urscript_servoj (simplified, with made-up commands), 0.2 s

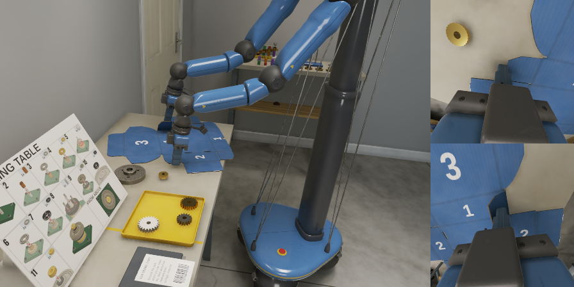R joints -17 33 52 -3 -72 13, 643 -57 57, 21 1 -98, 7 -100 0, 0. L joints 2 29 50 0 -71 3, 624 233 14, 14 1 -99, 7 -100 0, 0. Torso joints 815. Base. Camera 700 1349 666, -17 -87 -45, -98 16 6
right: servoj([-0.2927, 0.5699, 0.8995, -0.0495, -1.2622, 0.2330])
right: rq_move(255)
left: servoj([0.0280, 0.5055, 0.8795, -0.0077, -1.2464, 0.0481])
left: rq_move(255)
set_torso([0.815])
set_base([0.000, 0.000, 0.0000])

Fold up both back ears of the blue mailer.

right: servoj([-0.3264, 0.6096, 0.7582, -0.0617, -1.1510, 0.2756])
right: rq_move(252)
left: servoj([0.0284, 0.5078, 0.8741, -0.0073, -1.2429, 0.0479])
set_base([0.000, 0.000, -0.0004])
